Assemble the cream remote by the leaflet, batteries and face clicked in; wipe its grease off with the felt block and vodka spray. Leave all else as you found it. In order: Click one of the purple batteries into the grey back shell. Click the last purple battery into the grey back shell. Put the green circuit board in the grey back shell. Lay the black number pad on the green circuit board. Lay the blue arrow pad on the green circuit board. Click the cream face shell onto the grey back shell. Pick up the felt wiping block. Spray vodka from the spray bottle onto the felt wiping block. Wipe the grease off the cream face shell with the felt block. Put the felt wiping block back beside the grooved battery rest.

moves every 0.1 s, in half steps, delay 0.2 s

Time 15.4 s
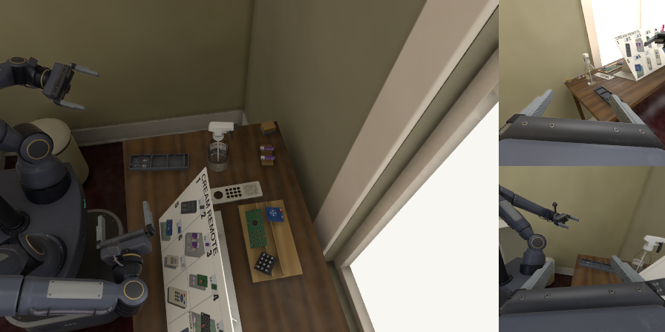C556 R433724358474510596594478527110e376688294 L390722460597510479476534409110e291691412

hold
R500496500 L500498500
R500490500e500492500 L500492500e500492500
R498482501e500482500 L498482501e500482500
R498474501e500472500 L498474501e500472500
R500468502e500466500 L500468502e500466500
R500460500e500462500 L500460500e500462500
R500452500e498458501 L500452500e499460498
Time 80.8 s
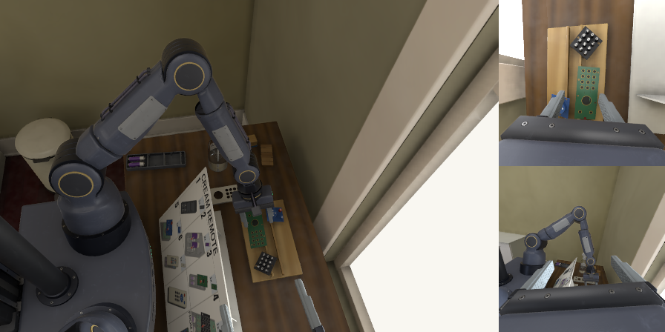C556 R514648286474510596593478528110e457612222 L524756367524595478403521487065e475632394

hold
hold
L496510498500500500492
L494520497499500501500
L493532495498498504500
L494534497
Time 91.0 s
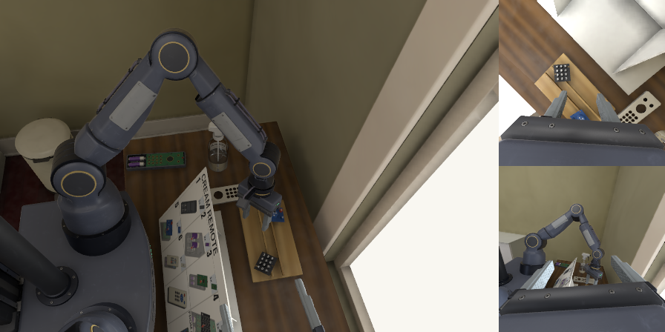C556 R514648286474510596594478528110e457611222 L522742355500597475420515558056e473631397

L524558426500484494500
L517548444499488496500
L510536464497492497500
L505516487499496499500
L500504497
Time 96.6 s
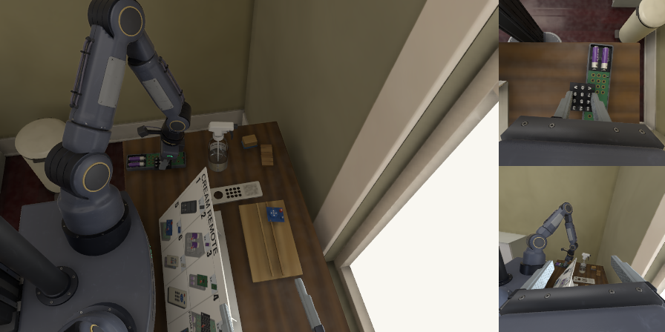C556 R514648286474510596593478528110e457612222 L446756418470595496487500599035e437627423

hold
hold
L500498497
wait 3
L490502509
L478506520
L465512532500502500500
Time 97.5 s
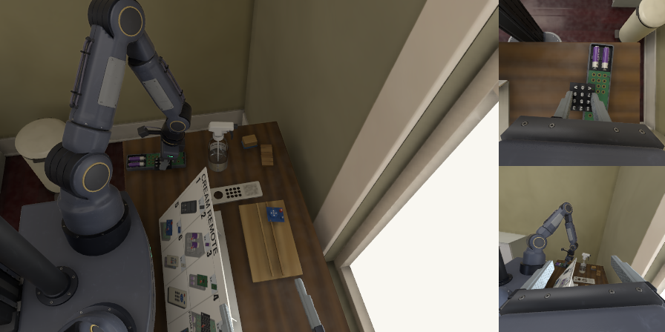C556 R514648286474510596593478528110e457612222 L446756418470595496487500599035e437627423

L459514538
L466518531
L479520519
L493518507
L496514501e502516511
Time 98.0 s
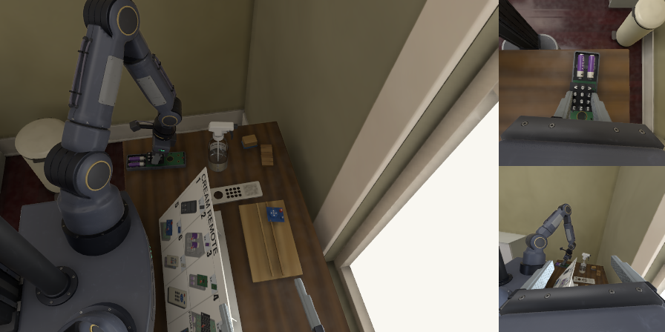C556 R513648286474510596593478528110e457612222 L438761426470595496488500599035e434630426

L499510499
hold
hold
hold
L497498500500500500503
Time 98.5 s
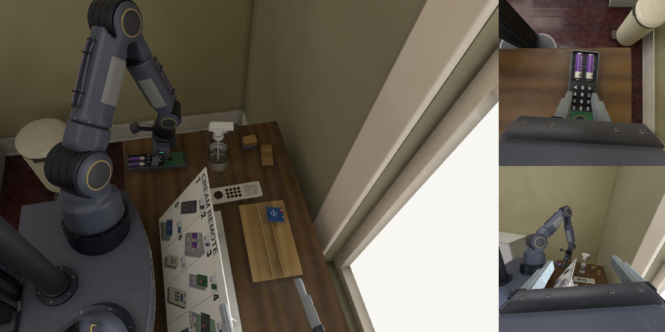C556 R514648286474510596593478528110e457612222 L438763426470595496488500599035e434632428

hold
L499490499
L499476499
L503452497
L506428495501496501500
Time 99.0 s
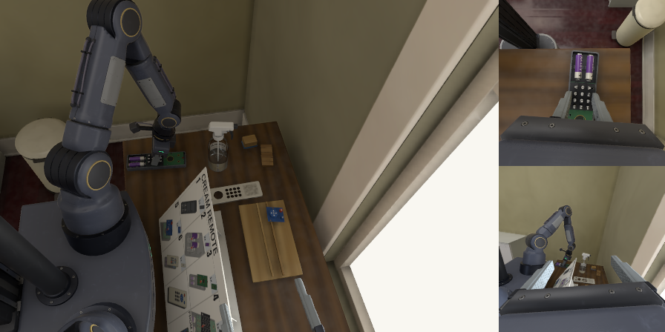C556 R514648286474510596593478528110e457612222 L438760426469595496487500599038e433630426

L516406491501490504500
L530398486501484504500
L546400477501478507500
L559408470501470510500
L569422466500466511500
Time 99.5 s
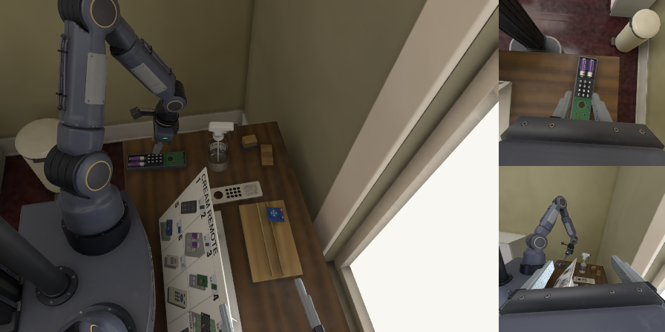C556 R514648286474510596593478528110e457612222 L444738423467594494477498597038e426616413

L574434465500464511500
L578444464499462514500
L578456461499460514500
L578466461498460513500
L578472461497460511500e545526516
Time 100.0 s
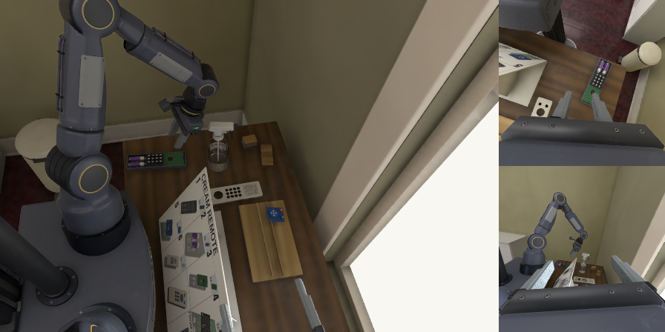C556 R514648286474510596594478528110e457612222 L465721413460590481445493583038e432615411

L577478462495462513500
L577484462495462513500
L577490462494462511500
L577494462494462511500
L577500462493464510500
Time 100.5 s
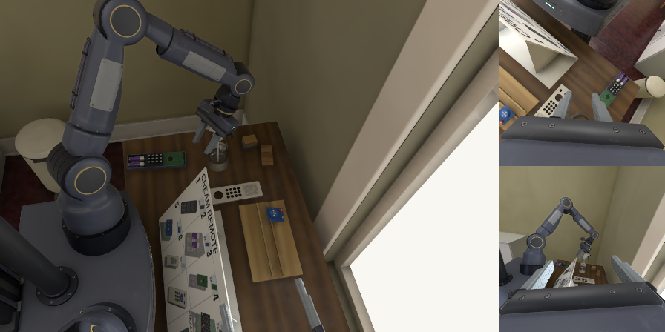C556 R514648286474510596594478528110e457612222 L486717403460584464421489560038e444622414

L581504461493462510500
L579510462493462510500
L579516462491462508500
L581524461491462505500
L579530462491462505500
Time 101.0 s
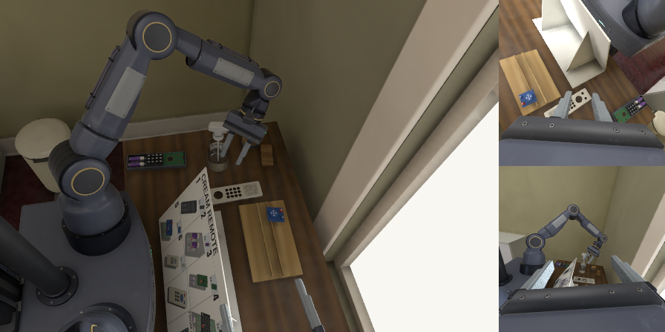C556 R514648286474510596594478528110e457612222 L505719394467578447408484535038e458632415

L581540464490462507500e546560509
L582554463490462507500
L578570467490464504500
L568582470491468502500
L556594476491474502500
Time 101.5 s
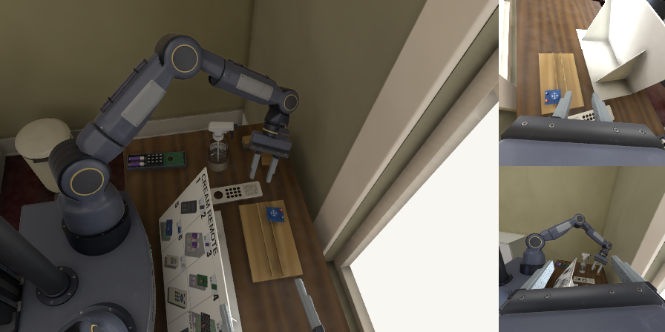C556 R514648286474510596594478528110e457611222 L526731385482571432402480505038e471647416

L539598483494482500500
L522588491496488498500
L509570495
L501540499
L500518500
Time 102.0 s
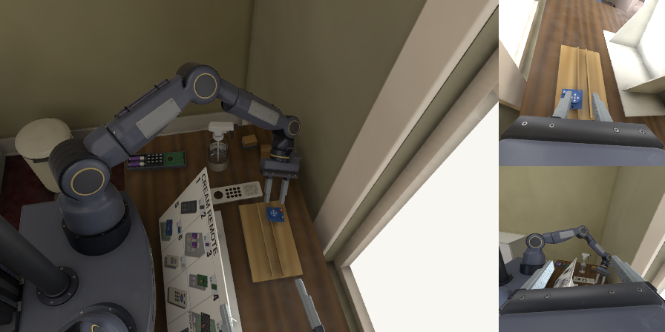C556 R514648286474510596594478528110e457611222 L536753381492567426403478491038e479666416

hold
hold
hold
L499504490501498499496
L502512482
L504520478501498499500
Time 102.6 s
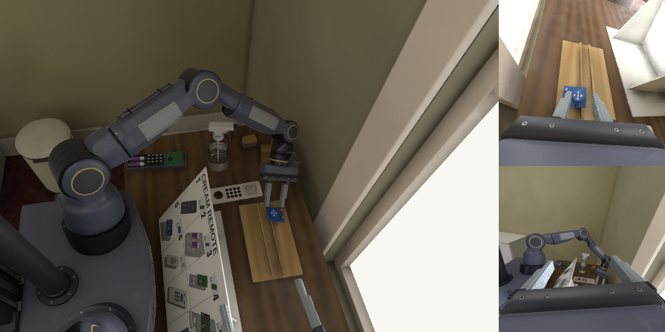C556 R514648286474510596593478528110e457611222 L537756381493568427403479490038e479668416

L504526480503498497500
L500524489
L497520494
L497512500
hold
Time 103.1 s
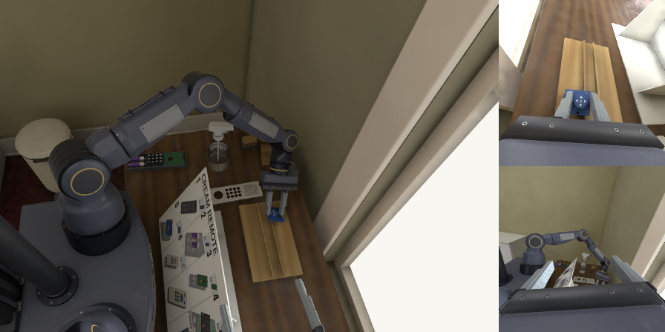C556 R514648286474510596593478528110e457611222 L537763376494569428403480489034e481671415

hold
hold
L499498501500500500494
hold
hold
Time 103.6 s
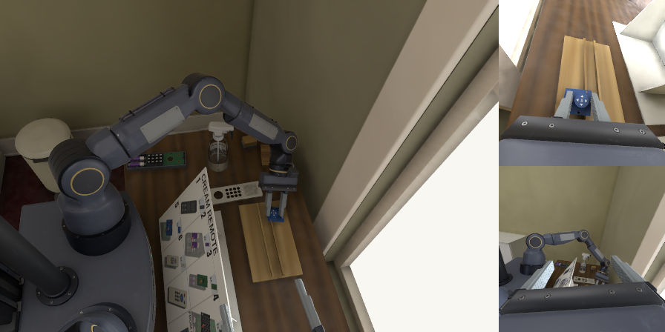C556 R514648286474510596593478528110e457611222 L537763377494569428403480489034e481671415

L499498499
L499490499
L496478498
L486456499
L469436501
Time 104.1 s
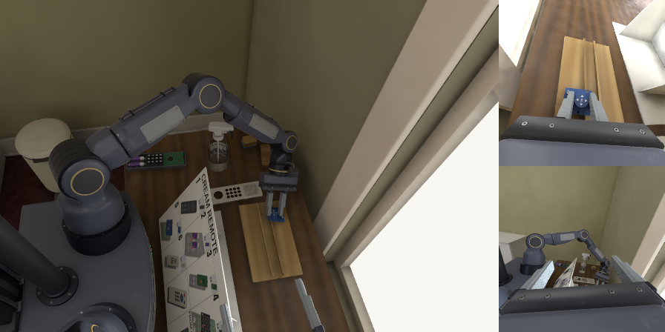C556 R514648286474510596593478528110e457611222 L537761377494569428403480489029e481670415

L452420506500500497500
L435412508e437410526
L426414511502500496500
L422416512500500494500
L420420516
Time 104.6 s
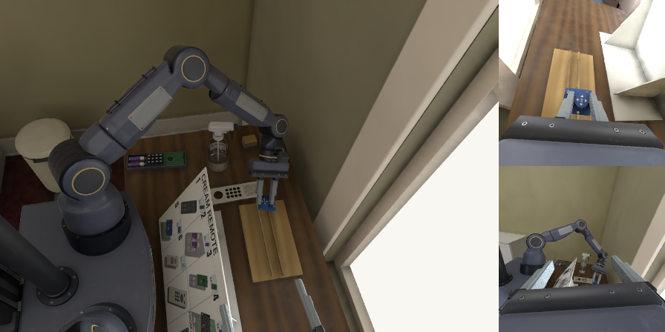C556 R514648286474510596593478528110e457612222 L524741378496570428402482488029e468649420

L415420523500500497500
L415424529502500496500
L415426532500500494500
L418430537499500496500
L417436546500500494500
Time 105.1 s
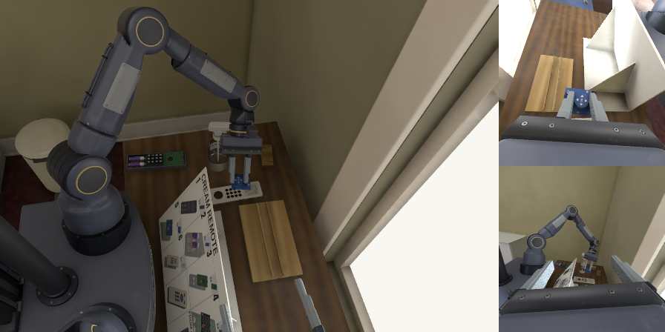C556 R514648286474510596593478528110e457612222 L501720385500570429402488487029e445628419

L417442552500500494500
L417448560500500494500
L421460567500500494500
L422472577500500494500
L426490582500500494500
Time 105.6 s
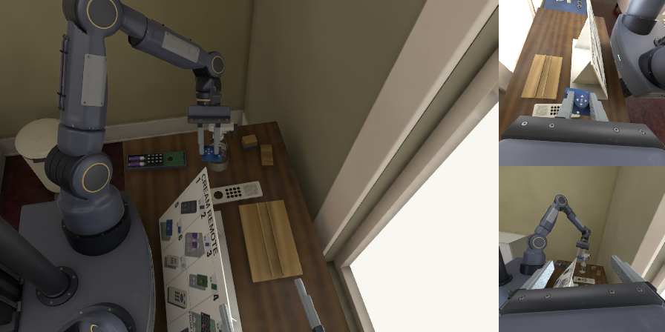C556 R514648286474510596593478528110e457612222 L482707399505571429401493486029e426616413

L430510589500500494500
L438536587502500496500
L451560577502500496500e498540548
L462580565502500496500e502552558
L469596555
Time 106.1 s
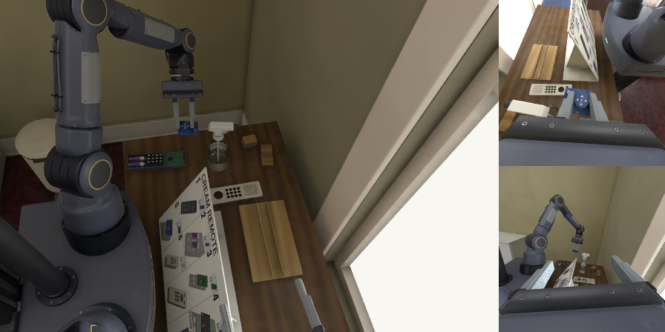C556 R514648286474510596594478528110e457612222 L465715422509571430401498486029e422619418

L478604542501500499500
L485610530
L491610519501500499500
L494606511
L495590507
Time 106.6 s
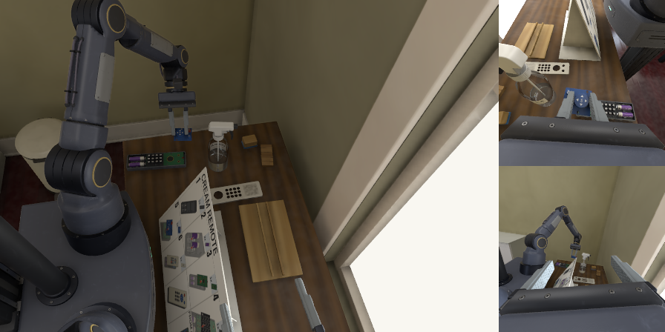C556 R514648286474510596593478528110e457612222 L461740431510571430401499486029e426637433

L496566504
L497538503
hold
L499502499
hold
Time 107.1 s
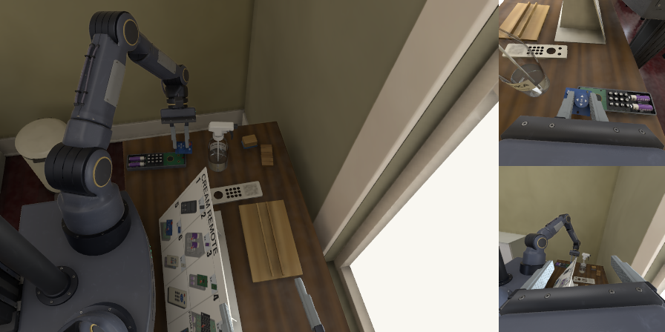C556 R514648286474510596593478528110e457612222 L460755432510571430401500486029e428648439

hold
hold
L489500491501498499500
L475504482501496499500
L459506473499494499500
L452510468499492499500e465492500
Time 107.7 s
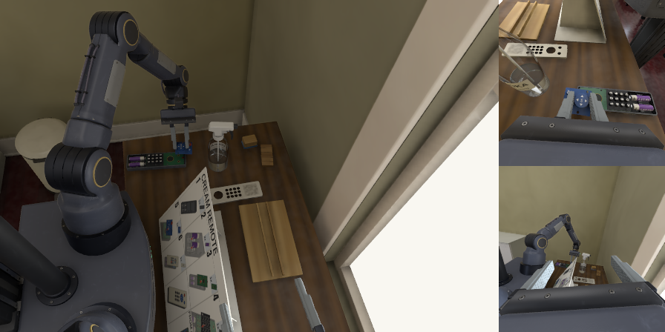C556 R514648286474510596593478528110e457612222 L459755431511571431401500485029e427647438

L463518477
L481524488
L496524496
L497518497
L499510499
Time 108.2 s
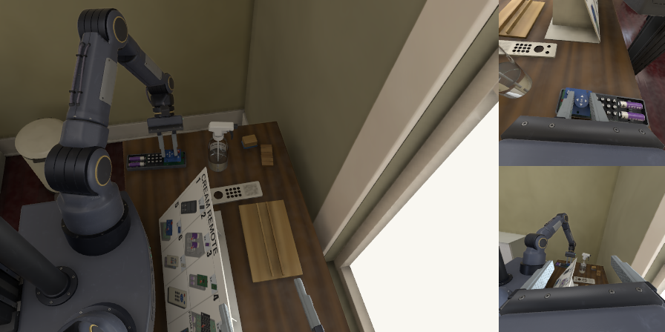C556 R514648286474510596593478528110e457612222 L451760426514571431402501481029e422649439

hold
hold
hold
L497498500500498500503
hold
L499490499
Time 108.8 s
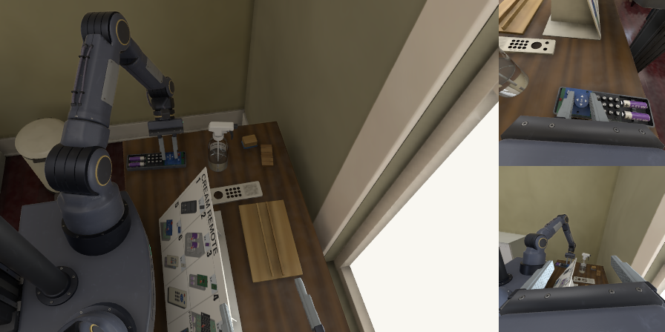C556 R514648286474510596593478528110e457612222 L451762426514571431402501481029e422650440

L499476499
L500454497500502500500
L500428497
L502404496500504500500
L503392494500504500500
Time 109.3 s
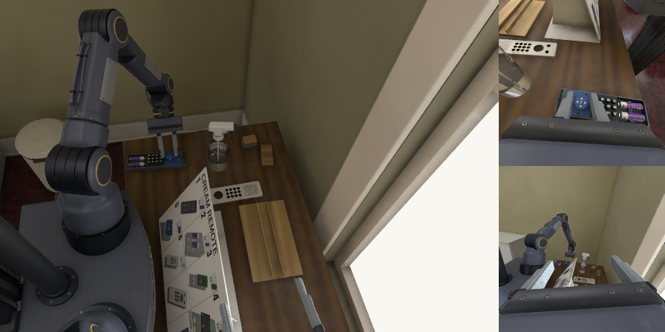C556 R514648287474510596593478528110e457612222 L451755426514571431402500481032e421643436

L509386492500508500500
L512388489500512500500
L518388487500516500500
L522392483497520500500
L531396480497528500500e499462460
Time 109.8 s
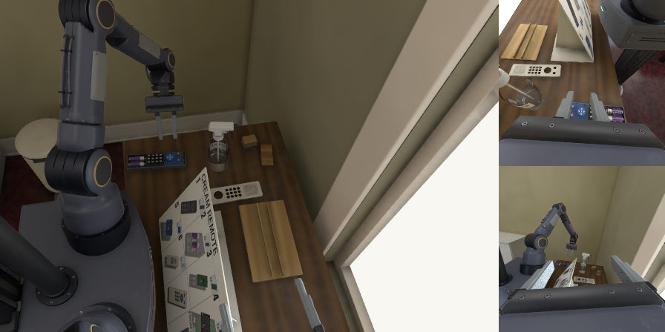C556 R514648286474510596593478528110e457612222 L454728424509571431401500488032e420624423

L538404476500534500500
L544418474500538500500
L547438471500538500500
L548456472499540501500
L545474472499538501500
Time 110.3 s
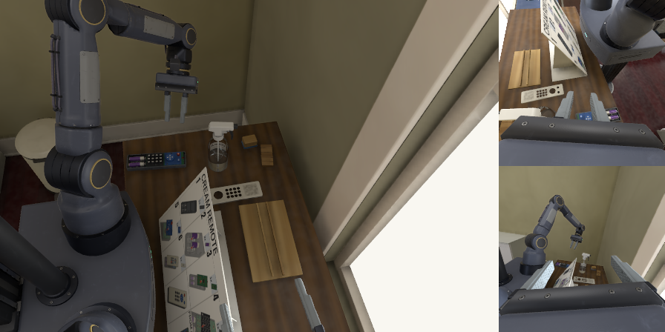C556 R514648286474510596593478528110e457612222 L465702418487572431402500519032e423617415

L546484474499540499500
L546494474499540499500
L546504474500538500500
L546514474500538500500
L548524475500540500500
